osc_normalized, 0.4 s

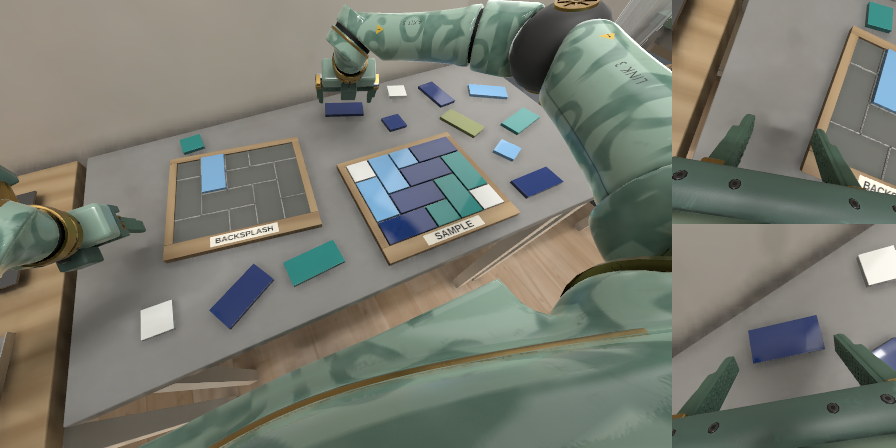R 694 -282 58, 49 -18 -85, -35 -94 -1, 110. L 480 239 70, 51 3 -86, 6 -100 0, 66. Base. Head -23 59. Camera 146 -26 454, 47 -20 -86, -39 -92 0

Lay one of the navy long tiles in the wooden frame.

[0.096, -0.041, -0.094, 0.000, 0.000, 0.000, -1.00, 0.000, 0.000, 0.000, 0.000, 0.000, 0.000, -0.19, 0.000, 0.000, 0.000, 0.000, 0.000]
